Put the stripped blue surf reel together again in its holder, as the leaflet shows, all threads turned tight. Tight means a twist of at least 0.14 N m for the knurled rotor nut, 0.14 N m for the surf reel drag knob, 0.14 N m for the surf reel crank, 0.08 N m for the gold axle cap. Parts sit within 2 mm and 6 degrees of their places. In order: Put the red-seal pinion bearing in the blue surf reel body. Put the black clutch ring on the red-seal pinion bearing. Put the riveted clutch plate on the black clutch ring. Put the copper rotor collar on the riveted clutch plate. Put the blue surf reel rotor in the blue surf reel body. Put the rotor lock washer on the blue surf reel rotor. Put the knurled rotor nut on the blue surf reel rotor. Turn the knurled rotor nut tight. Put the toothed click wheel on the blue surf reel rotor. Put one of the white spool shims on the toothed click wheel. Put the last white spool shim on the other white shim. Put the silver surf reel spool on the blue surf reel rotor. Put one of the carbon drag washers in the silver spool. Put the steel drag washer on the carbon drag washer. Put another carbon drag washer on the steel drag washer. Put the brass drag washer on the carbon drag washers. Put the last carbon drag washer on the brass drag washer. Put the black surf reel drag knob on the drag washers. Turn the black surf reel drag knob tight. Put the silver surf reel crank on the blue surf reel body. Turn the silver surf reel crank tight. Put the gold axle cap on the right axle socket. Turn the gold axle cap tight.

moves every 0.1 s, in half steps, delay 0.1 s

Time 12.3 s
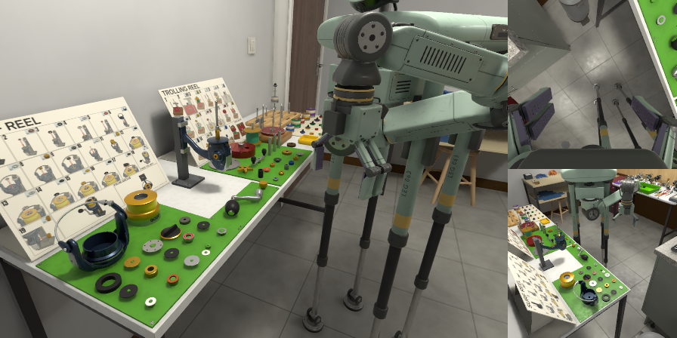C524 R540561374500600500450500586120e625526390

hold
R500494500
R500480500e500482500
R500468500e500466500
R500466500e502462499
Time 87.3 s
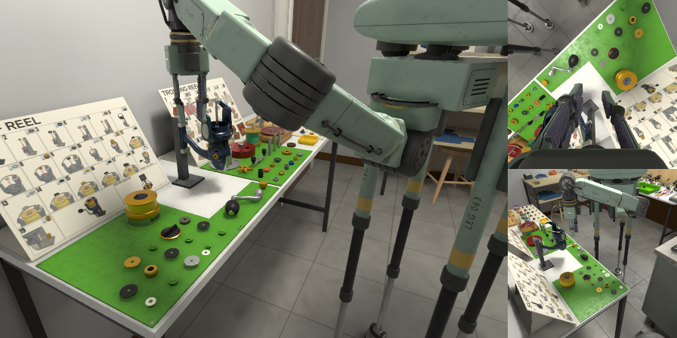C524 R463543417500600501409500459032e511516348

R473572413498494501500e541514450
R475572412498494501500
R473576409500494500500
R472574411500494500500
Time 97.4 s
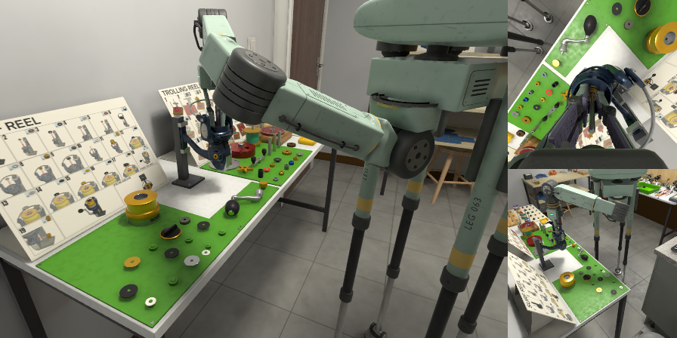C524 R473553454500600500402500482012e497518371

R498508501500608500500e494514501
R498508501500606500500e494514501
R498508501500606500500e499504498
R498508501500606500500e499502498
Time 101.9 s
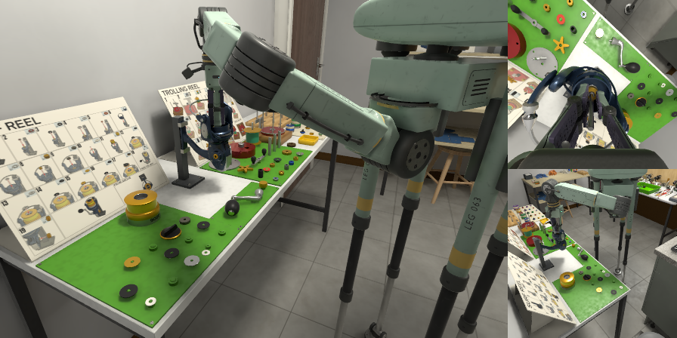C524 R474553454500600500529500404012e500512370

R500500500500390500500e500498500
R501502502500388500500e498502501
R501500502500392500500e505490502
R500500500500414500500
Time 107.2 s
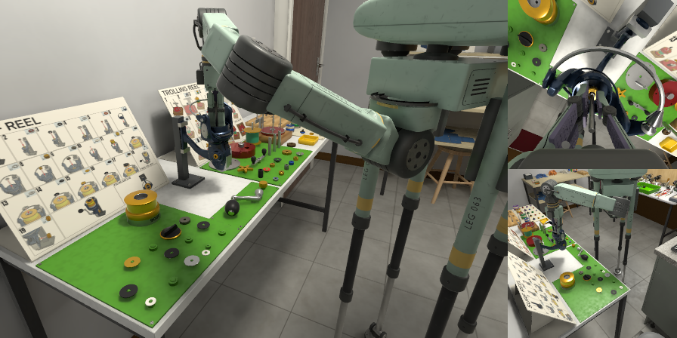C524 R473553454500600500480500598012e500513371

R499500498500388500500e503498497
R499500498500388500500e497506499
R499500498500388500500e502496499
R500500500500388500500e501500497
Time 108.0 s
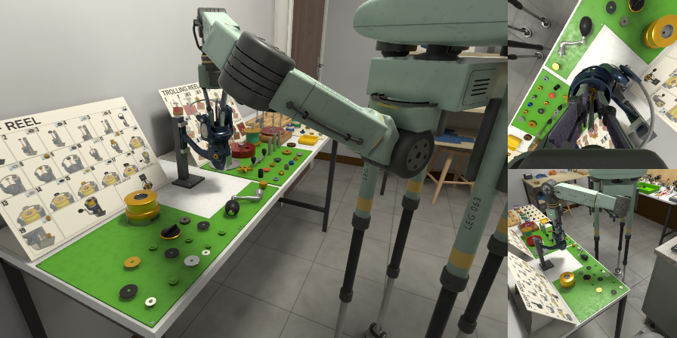C524 R473553454500600500404500471012e500512370

R501500497500388500500e499504498
R500502500500388500500e501500497
R500500500500386500500e502498499
R502500499500390500500e502496499
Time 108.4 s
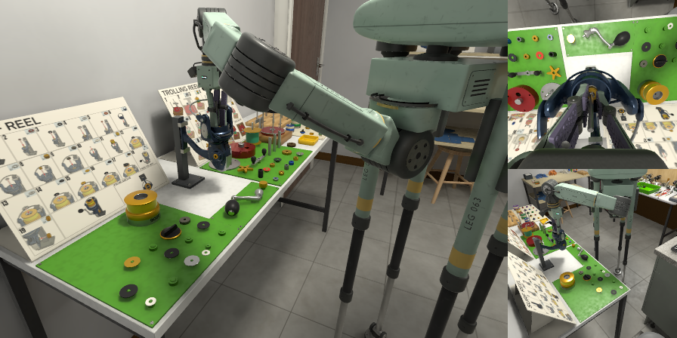C524 R473553454500600500458500409012e500512370

R502500499500388500500e497504499
R500500500500386500500e498502501
R501500502500388500500e498504501
R500500500500388500500e503496501
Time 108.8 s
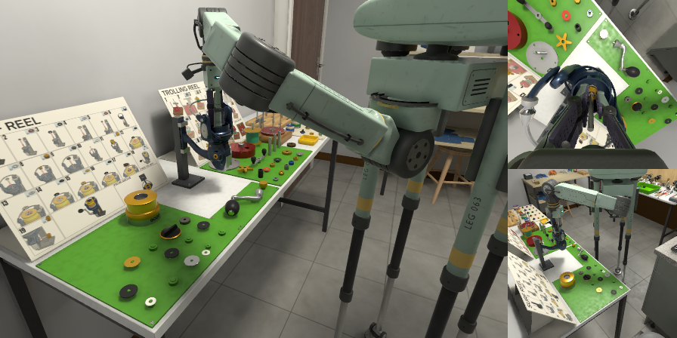C524 R474553454500600500538500408012e500512370

R500500500500390500500e501498502
R500500500500392500500
R501500502500414500500e512478501
R500500500500440500500
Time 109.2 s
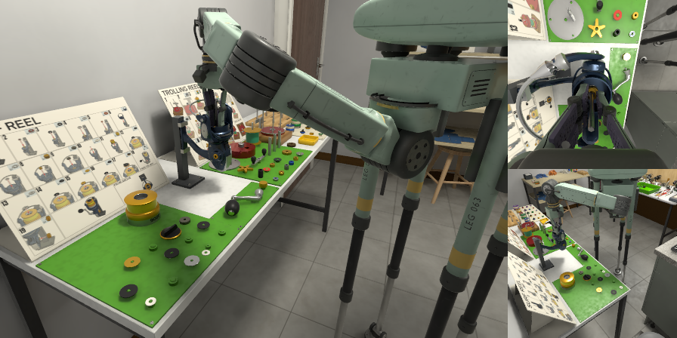C524 R474553454500600500594500465012e501511370

R500508500500468500500
R498514501500494500500
R498510501500520500500
R498508501500544500500
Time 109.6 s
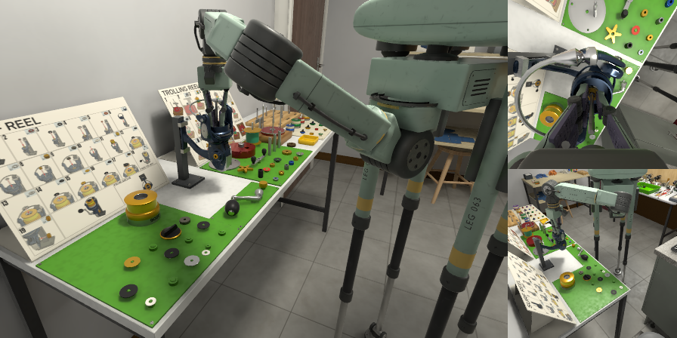C524 R474554454500600500600500492012e503508370

R498508501500576500500
R498508501500602500500e476544500
R498508501500610500500e477542502
R497508499500614500500e484532503
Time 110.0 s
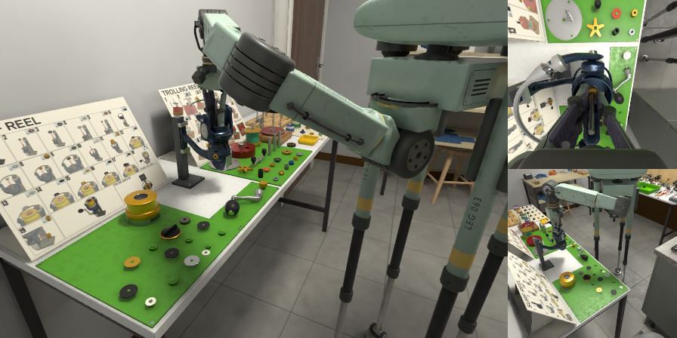C524 R474554454500600500583500445012e499514370

R499508498500614500500
R499508498500616500500
R497508499500614500500e490522502
R497508499498616501500e494514501
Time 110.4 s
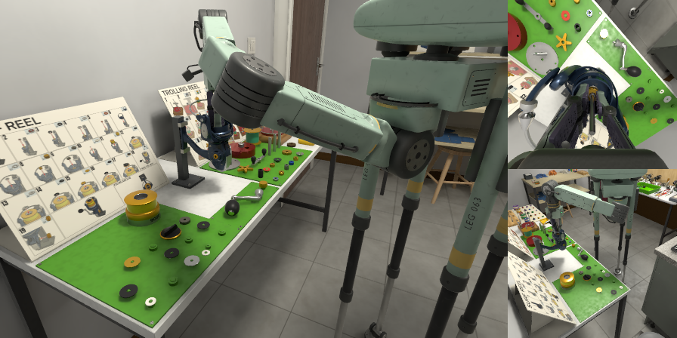C524 R474554454500600500516500401012e496520371

R497508499498612501500e499502498
R497508499500612500500e499502498
R497508499500614500500e501500497
R497508499500616500500e499504498
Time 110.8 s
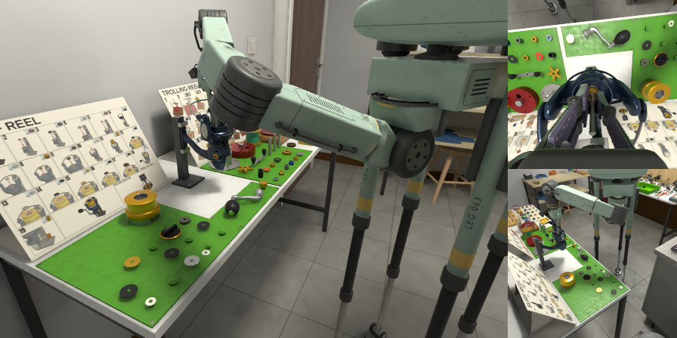C524 R474554454500600500438500421012e496521371

R497508499500616500500e496512500
R497508499500614500500e498504501
R497508499498614501500e500502500
R497510499498614501500e502498499
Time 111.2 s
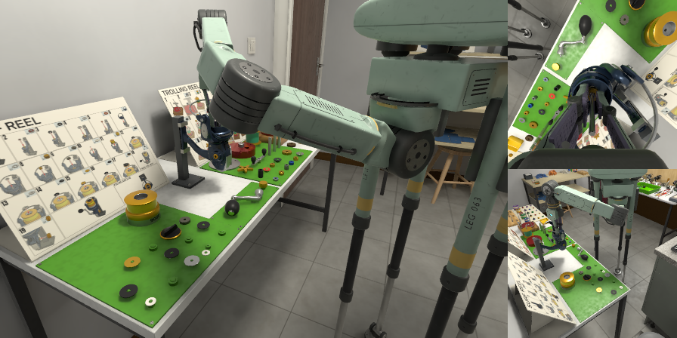C524 R473554454500600501400500493012e496522371

R498510501500612500500e499502498
R498510501500614500500e501500497
R498510501500614500500e496512500
R498510501500616500500e499504498
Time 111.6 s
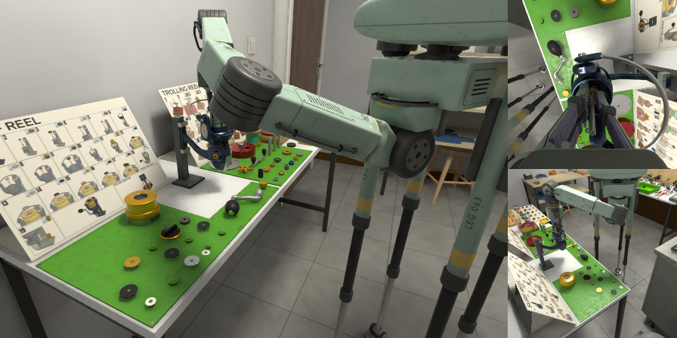C524 R474554454500600500427500569012e496521371

R498510501500614500500e497506499
R498510501500616500500e501498497
R498510501500612500500e497508499
R500510500500614500500e501500497
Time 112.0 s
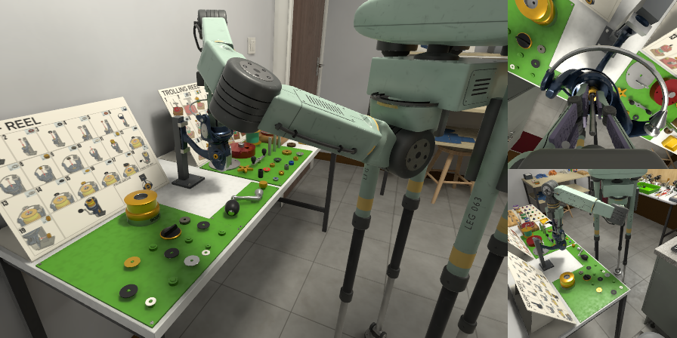C524 R474554454500600500503500600012e496521371

R500510500500616500500e499506498
R500510500500610500500
R500510500500590500500
R500510500500562500500
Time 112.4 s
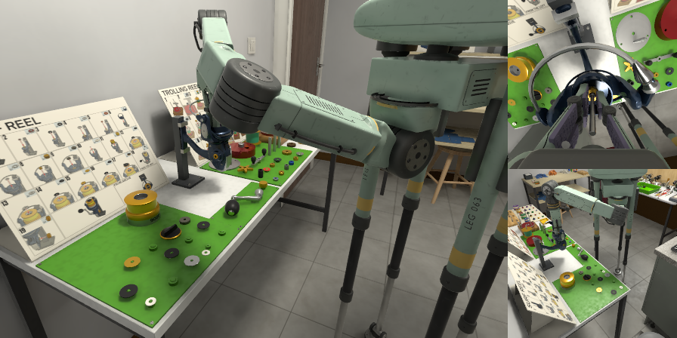C524 R474554454500600500575500566012e495523372

R500510500500534500500
hold
hold
R500502500
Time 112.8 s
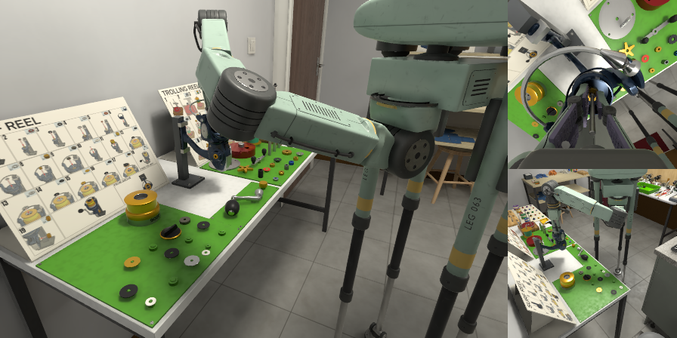C524 R474554454500600500591500542012e494525372

R500496500499498498500
R502494499500480500500
R502496499500458500500
R500500500500426500500
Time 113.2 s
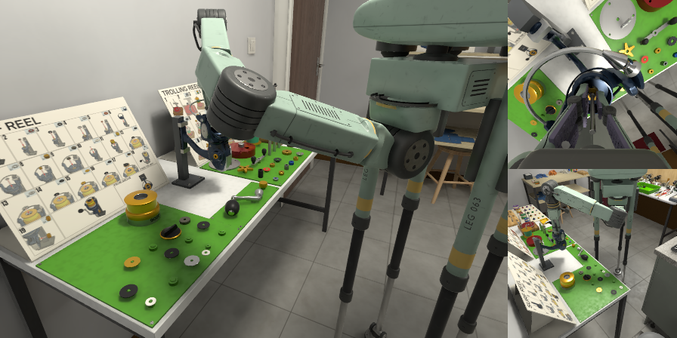C524 R474553454500600500588500547012e494524372

R498500501500402500500
R500500500500392500500
R500500500500388500500
R498500501500388500500
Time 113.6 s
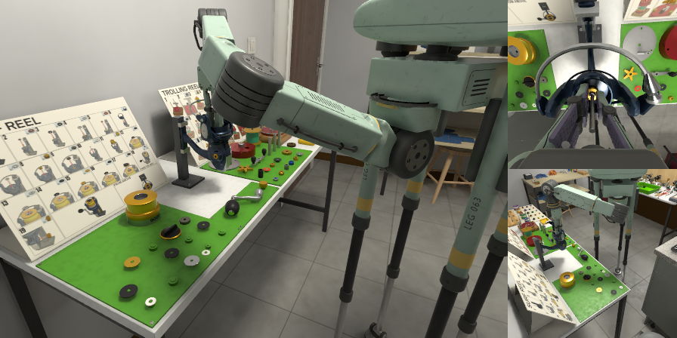C524 R474553454500600500541500591012e497518371

R498500501500388500500e514472498
R500500500500388500500e508484498
R500500500500388500500e499502498
R499500498500390500500e501500497
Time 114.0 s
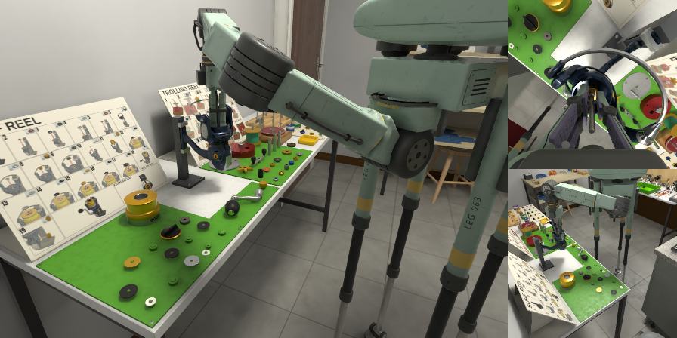C524 R473553454500600500459500591012e500512371

R497500499500388500500e501502497
R500500500500388500500e501500497
R500500500500388500500e499504498
R499500498500390500500e503498497
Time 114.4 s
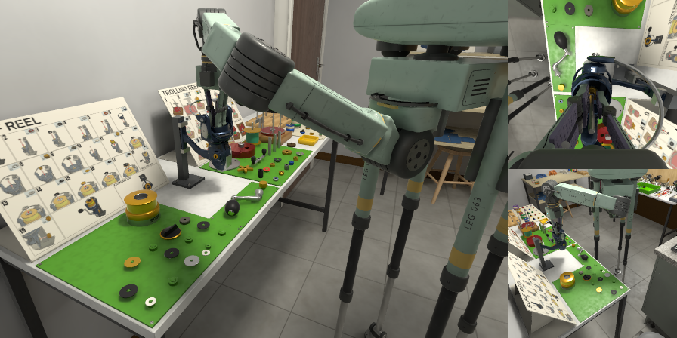C524 R473553454500600500405500531012e500513370

R500500500500390500500e501500497
R502500499500388500500e497504499
R502500499500388500500e501500497
R499500498500390500500e502500499
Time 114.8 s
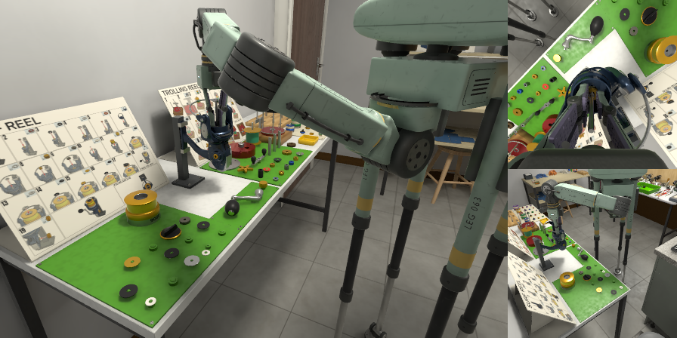C524 R473553454500600500413500451012e500513370

R500500500500388500500e504496498
R500500500500390500500e497504499
R502500499500388500500e502496499
R502502499500386500500e500502500
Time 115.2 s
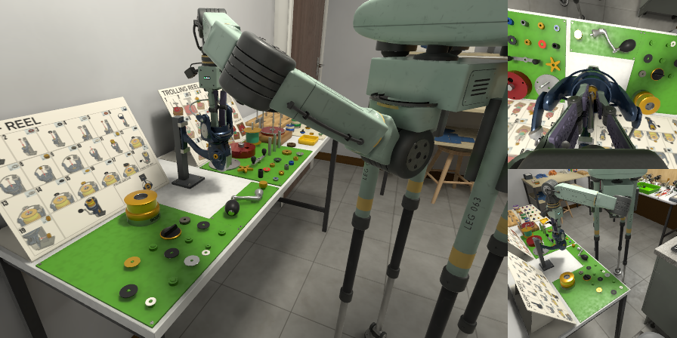C524 R473553454500600500476500403012e500513370

R502500499500388500500e500500500
R501500502500388500500e498502501
R501500502500388500500e503494501
R501500502500390500500e501498502
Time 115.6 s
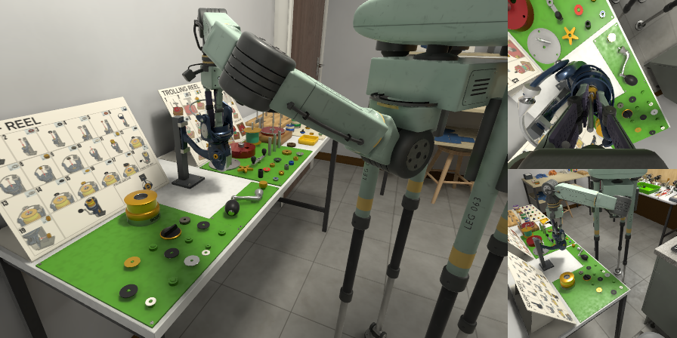C524 R474553454500600500557500418012e500512370

R500500500500394500500
R500500500500414500500e511480499
R500500500500440500500
R498508501500468500500
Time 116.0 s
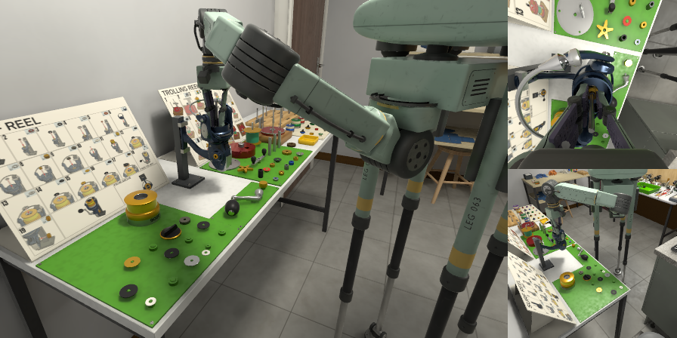C524 R474553454500600500598500479012e502509370

R497514499500492500500
R498510501500520500500
R498510501500544500500
R497510499499576498500
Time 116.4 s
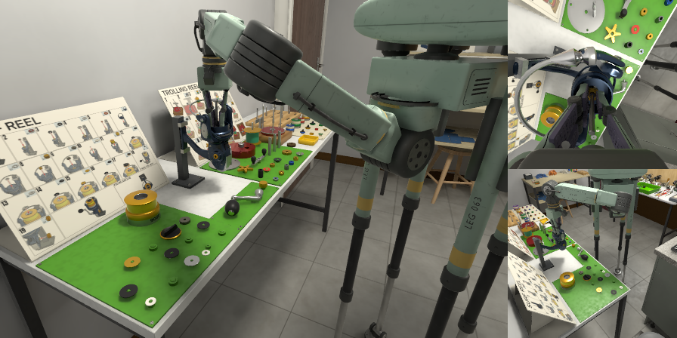C524 R474554454500600500599500487012e502509370

R499510498499600498500
R499510498500612500500
R499510498500616500500
R500510500500614500500
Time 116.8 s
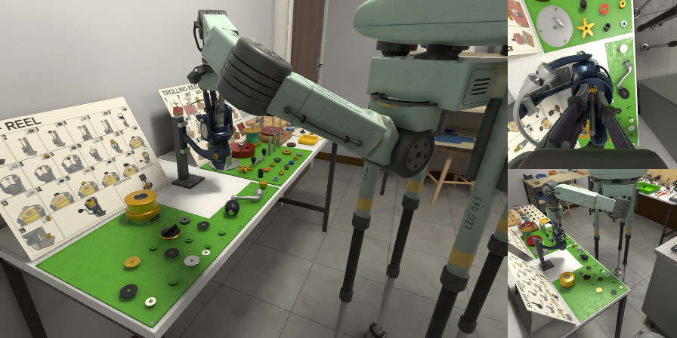C524 R473554454500600500571500429012e499515370

R500510500500614500500
R499510498499614498500e492520502
R499510498499616498500e496510502
R499510498500612500500e499504498
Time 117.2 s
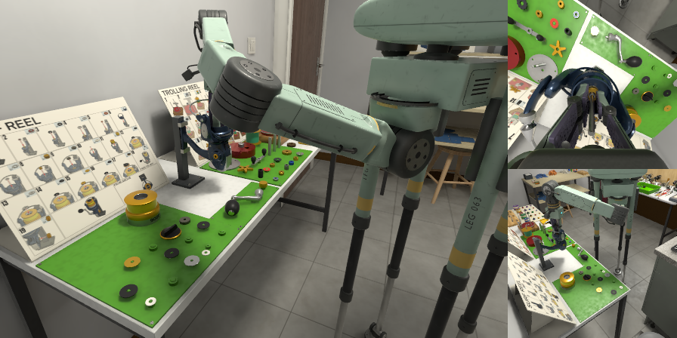C524 R473554454500600500494500400012e496521371

R499510498500614500500e499504498
R499510498498614501500e496508502
R499510498498612501500e498504501
R499510498497614499500e497506499
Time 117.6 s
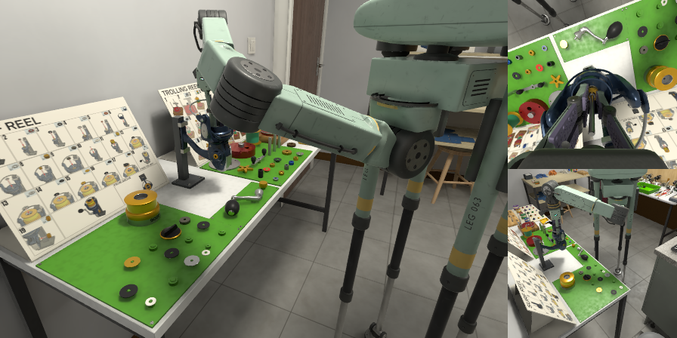C524 R473554454499600501423500436012e496522371

R499510498497614499500e501500497
R499510498500616500500e499502498
R499510498500616500500e501500497
R497510499498614501500e496512500
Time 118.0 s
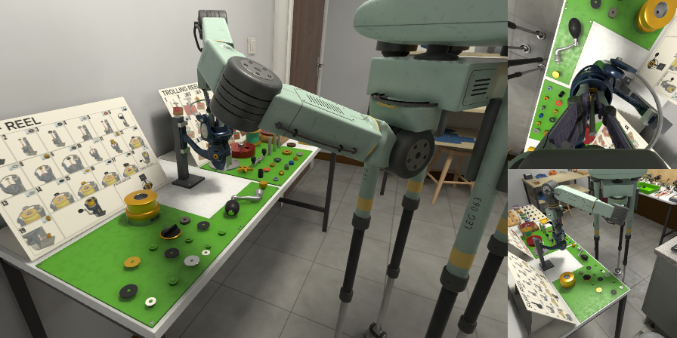C524 R473554455500600501401500515012e496521371

R497510499498614501500e498504501
R497510499500614500500e499506498
R497510499500614500500e503498497
R497510499500616500500e497506499
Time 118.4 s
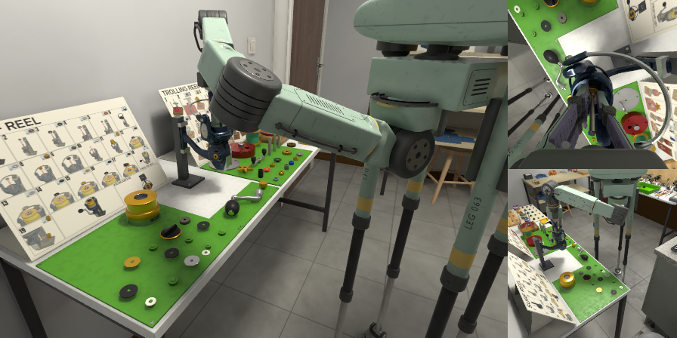C524 R474554455500600501443499582012e496522371

R497510499498612501500e497506499
R497510499500616500500e497506499
R497510499500614500500e501500497
R497510499500614500500e499504498
